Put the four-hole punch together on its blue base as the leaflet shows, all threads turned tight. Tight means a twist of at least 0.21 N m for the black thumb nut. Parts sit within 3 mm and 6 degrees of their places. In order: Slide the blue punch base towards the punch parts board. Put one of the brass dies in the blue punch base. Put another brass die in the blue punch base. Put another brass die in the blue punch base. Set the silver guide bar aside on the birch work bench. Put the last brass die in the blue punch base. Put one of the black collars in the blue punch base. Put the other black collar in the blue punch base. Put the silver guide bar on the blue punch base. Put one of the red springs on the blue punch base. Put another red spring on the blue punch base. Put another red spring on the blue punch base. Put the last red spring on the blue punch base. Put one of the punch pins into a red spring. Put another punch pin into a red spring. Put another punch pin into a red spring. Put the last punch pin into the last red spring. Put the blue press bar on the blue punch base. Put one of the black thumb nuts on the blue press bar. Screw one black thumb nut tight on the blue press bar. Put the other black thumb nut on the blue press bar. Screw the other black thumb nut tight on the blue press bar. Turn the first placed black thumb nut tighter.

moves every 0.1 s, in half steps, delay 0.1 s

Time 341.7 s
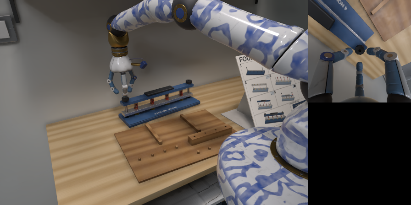C526 R467587455500600501429501430042t500471647i525514646m475514647e523509398

R504532500e494508498
R502522501e494508498
R500510500e496504499
hold
hold
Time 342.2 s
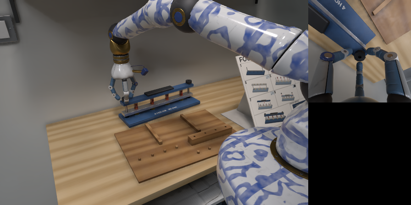C526 R468594455500600500429500430042t500471647i525514646m475514647e522511398

hold
R500500500500530500500
R499500497499556502500t500503500i498499501m503499500
R499500497499542502500t500509500i494496501m507496500
Rt500512500i490494500m511494500
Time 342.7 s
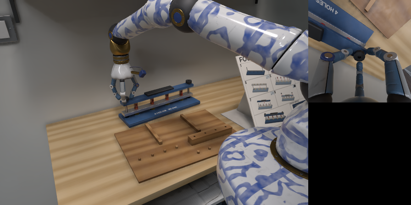C526 R468594455499600501414500449039t500473647i524514647m476514647e521511397

Rt500504498i495497498m505497498
Rt500510495i487493493m513493493
Rt500517491i480489487m520488487
R500498500500506500500t500519490i478488486m522488486
R500496500498538499500t500519490i478488486m522488486
